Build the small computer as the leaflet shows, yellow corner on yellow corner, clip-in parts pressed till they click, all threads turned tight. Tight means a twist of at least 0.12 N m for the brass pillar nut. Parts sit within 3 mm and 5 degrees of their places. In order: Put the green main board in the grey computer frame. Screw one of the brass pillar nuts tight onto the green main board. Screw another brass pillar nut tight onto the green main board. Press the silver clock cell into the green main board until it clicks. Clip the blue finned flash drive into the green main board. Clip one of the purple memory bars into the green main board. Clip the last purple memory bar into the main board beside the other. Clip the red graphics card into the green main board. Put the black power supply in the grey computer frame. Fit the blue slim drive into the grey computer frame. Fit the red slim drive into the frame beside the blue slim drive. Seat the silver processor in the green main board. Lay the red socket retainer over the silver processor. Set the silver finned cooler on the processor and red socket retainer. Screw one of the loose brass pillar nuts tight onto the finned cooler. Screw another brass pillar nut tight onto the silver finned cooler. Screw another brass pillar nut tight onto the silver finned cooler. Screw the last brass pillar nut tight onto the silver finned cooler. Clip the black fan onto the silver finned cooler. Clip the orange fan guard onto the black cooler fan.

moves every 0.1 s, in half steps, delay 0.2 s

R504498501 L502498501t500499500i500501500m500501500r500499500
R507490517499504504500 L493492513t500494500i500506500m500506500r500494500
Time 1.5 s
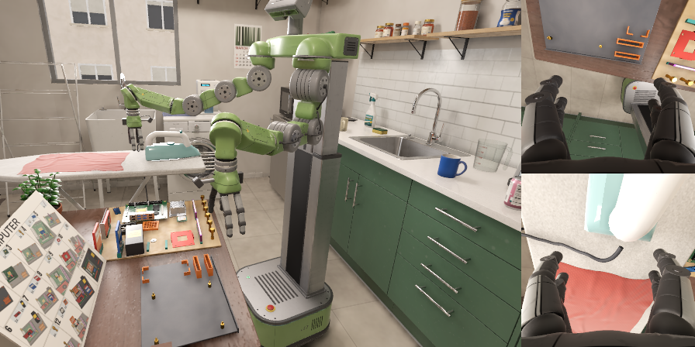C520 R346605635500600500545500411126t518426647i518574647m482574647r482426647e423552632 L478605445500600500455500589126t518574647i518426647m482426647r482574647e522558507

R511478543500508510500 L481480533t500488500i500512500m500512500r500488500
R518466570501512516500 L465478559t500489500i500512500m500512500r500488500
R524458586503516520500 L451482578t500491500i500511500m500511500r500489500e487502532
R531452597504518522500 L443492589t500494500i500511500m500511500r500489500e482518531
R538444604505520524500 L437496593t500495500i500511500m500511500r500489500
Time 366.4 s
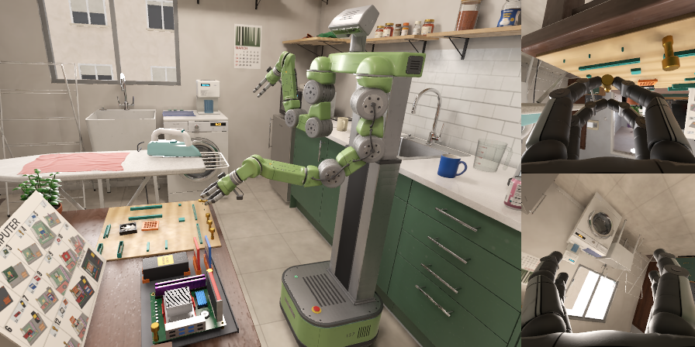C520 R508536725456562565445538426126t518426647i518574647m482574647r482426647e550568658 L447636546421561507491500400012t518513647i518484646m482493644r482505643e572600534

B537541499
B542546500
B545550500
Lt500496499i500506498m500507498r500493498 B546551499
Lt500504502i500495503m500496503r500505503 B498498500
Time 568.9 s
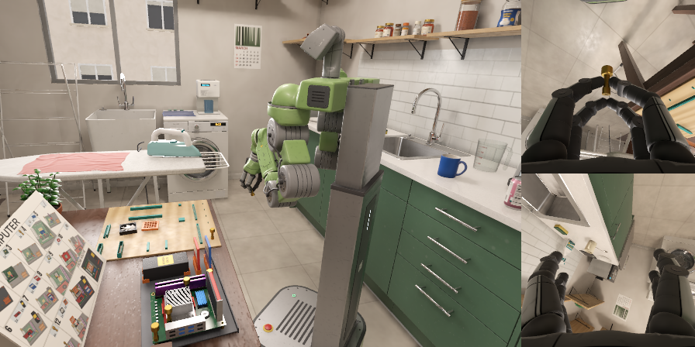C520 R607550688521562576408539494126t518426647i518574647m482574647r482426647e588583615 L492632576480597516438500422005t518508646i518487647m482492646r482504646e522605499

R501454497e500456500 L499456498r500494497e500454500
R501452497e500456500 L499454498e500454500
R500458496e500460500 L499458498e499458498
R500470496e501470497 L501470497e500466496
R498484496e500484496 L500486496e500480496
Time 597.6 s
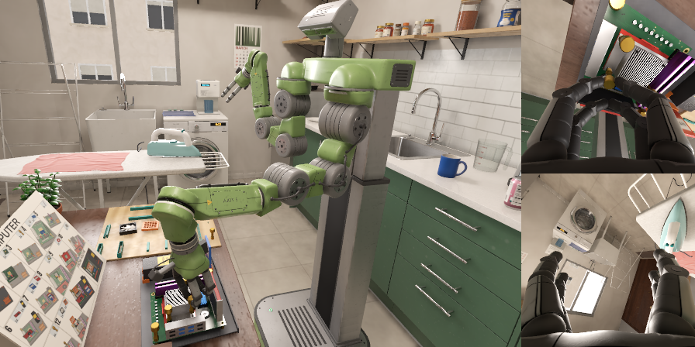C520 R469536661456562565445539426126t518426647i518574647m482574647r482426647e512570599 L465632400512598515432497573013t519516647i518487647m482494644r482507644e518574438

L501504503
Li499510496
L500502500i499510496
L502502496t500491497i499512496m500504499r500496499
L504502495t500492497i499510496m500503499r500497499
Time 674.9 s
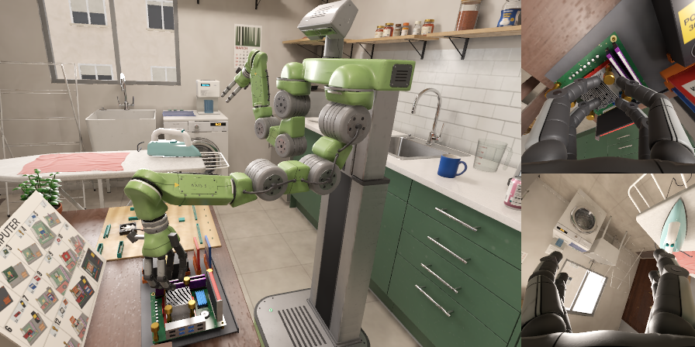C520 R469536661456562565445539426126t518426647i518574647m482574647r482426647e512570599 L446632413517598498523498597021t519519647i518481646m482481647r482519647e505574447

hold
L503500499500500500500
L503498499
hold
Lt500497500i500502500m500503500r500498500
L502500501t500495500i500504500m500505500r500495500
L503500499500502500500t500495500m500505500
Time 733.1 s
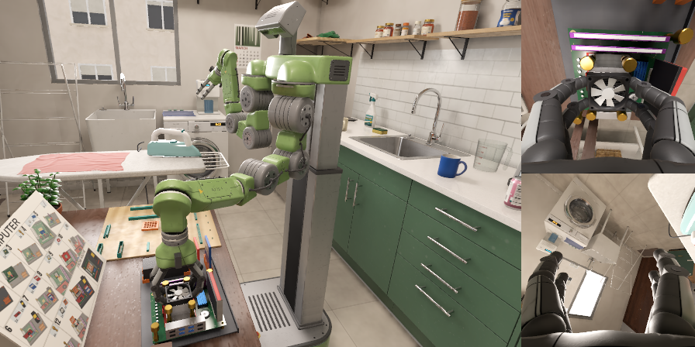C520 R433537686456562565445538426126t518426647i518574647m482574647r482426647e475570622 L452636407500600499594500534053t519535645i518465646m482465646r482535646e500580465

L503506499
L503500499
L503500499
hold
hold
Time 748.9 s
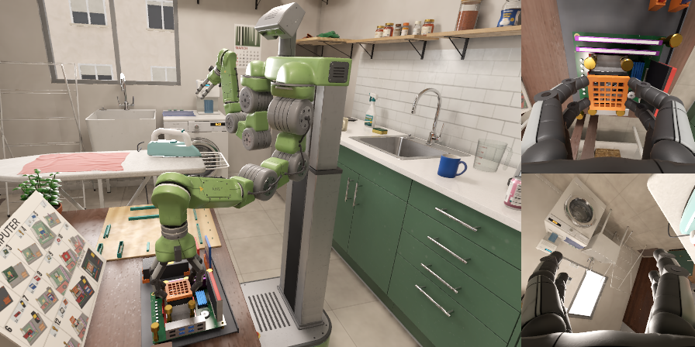C520 R433536685456562565445539426126t518426647i518574647m482574647r482426647e476570622 L452632407500600500594500535053t518535646i518465646m482465646r482534646e500584466

hold
hold
L502508501
L502512501
L502516501
L502522501
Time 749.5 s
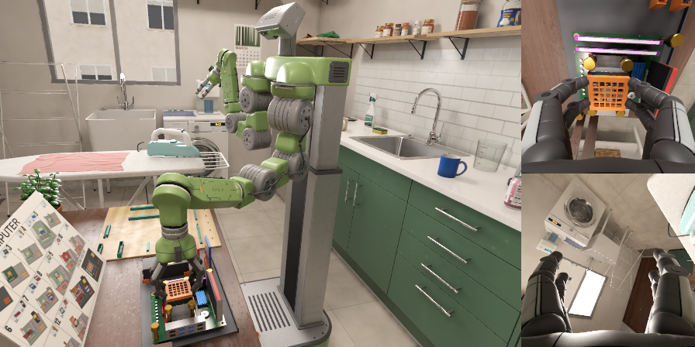C520 R433537685456562565445539426126t518426647i518574647m482574647r482426647e476570622 L452633407500600499594501535053t518535646i518465646m482465646r482534646e500585466

L502526501
L502528501
L503528499
hold
L503520499
L503514499
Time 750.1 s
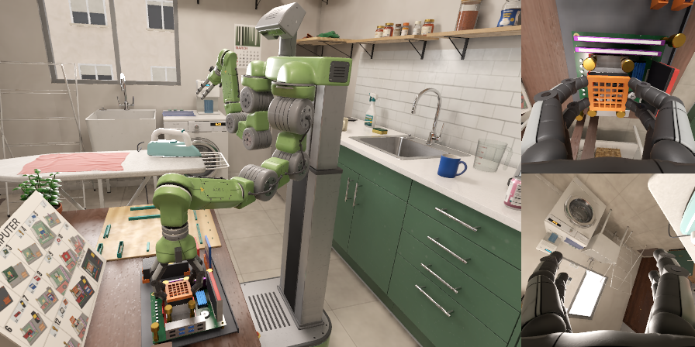C520 R433537686456562565445538426126t518426647i518574647m482574647r482426647e476570622 L452633407499600499594501535053t518535646i518465646m482465646r482534646e500585466

L503506499
L502500501
L502500501
hold
hold
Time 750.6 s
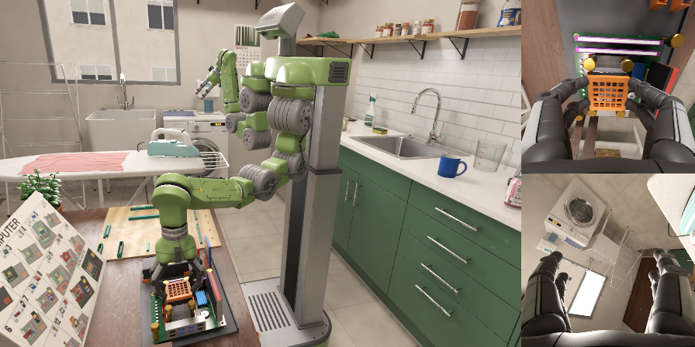C520 R433537685456562565445539426126t518426647i518574647m482574647r482426647e476570622 L452633407500600500594500535053t518535646i518465646m482465646r482534646e500584466

Lt500479495i500531491m500532491r500469491
L503500499t500493499i500511498m500511498r500489498
Lt500501500i500499500m500500501r500501500
Lt500501500i500499500m500499500r500501500
Lt500502500i500499500m500499500r500501500
L502500501t500502500i500499500m500498500r500501500
Lt500504500i500495500m500496500r500505500
Lt500504500i500495500m500495500r500506500
Lm500497500r500504500
Li500499500
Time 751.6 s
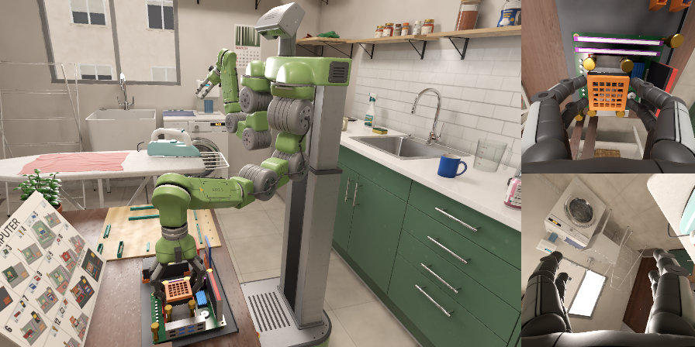C520 R433536685456562565445539426126t518426647i518574647m482574647r482426647e476570622 L452633408500600500594500535063t518540646i518461646m482460647r482539646e500584466

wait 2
L503496499
L503490499
L502482501
L502470501
L502460501
L501456498
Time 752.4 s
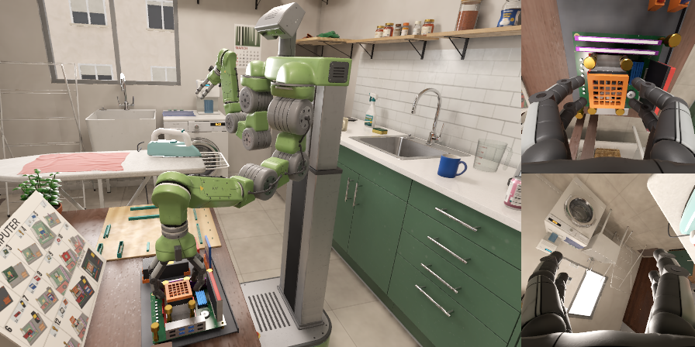C520 R433536685456562565445539426126t518426647i518574647m482574647r482426647e476570622 L452630407500600500594500535067t518542646i518458646m482458647r482542646e500582466

L502460501
L502474501e497490496
L502490501e497498496
Le499502497
hold
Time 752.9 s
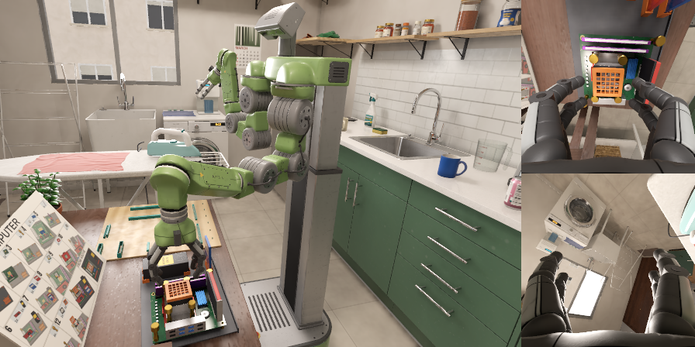C520 R433537685456562565445539426126t518426647i518574647m482574647r482426647e476570622 L452622408500600500594500535067t518542646i518458646m482458647r482542646e500578465

L501498503t500503500i500497500m500497500r500503500
L497490521t500508500i500492500m500492500r500508500
L491482542t500511500i500489500m500489500r500511500
L485474559
L481470568r500505500
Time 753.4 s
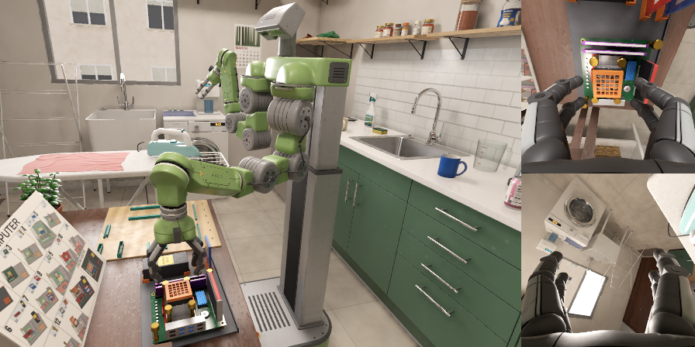C520 R433536685456562565445539426126t518426647i518574647m482574647r482426647e476570622 L451620411500600500594500535080t518549646i518452647m482452647r482548646e500578468

L482470571
L482472567
L485478555
L489482541
L495490524
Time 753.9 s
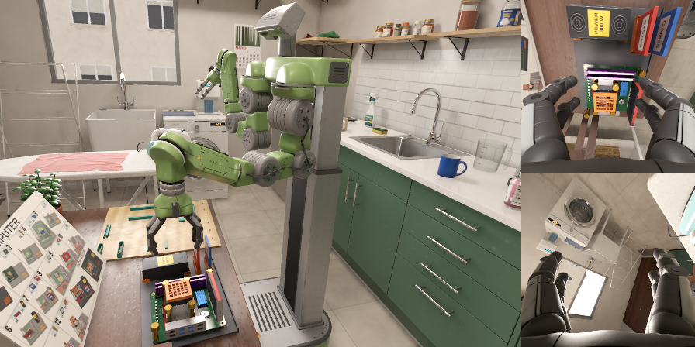C520 R433537685456562565445539426126t518426647i518574647m482574647r482426647e476570622 L446613427500600499594501535089t518553646i518448646m482447647r482553646e501577475

hold
hold
hold
hold
hold
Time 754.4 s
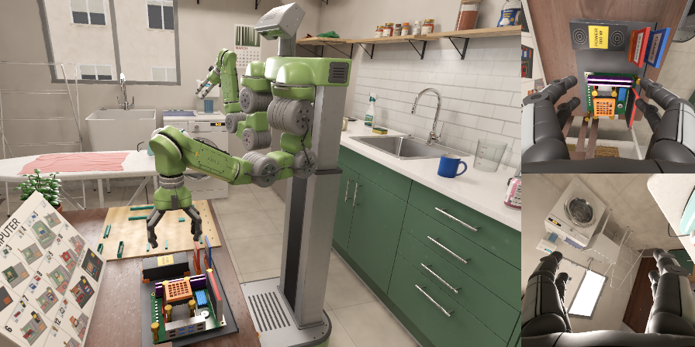C520 R433536685456562565445539426126t518426647i518574647m482574647r482426647e476570622 L445612431500600500594500535089t518553646i518447646m482447647r482553646e501578477

hold
hold
hold
hold
hold
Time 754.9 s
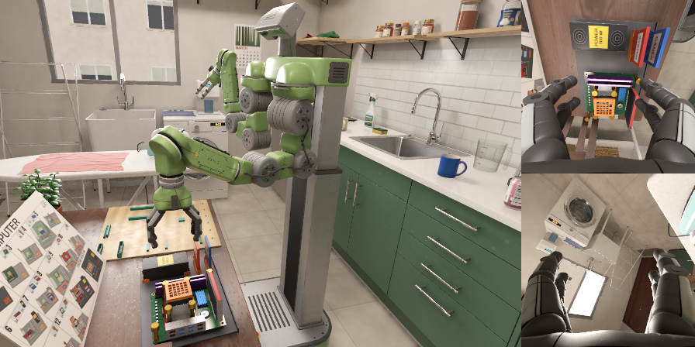C520 R433537685456562565445539426126t518426647i518574647m482574647r482426647e476570622 L445612431500600500594500535089t518553646i518447646m482447647r482553646e501577477

hold
hold
hold
hold
hold
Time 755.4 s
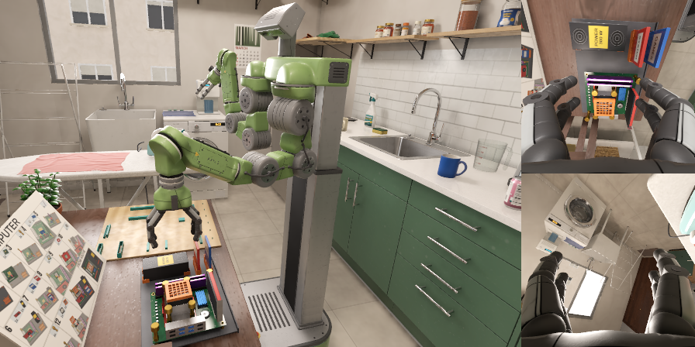C520 R433536685456562565445539426126t518426647i518574647m482574647r482426647e476570622 L445612431500600500594500535089t518553646i518447646m482447647r482553646e501577477

done
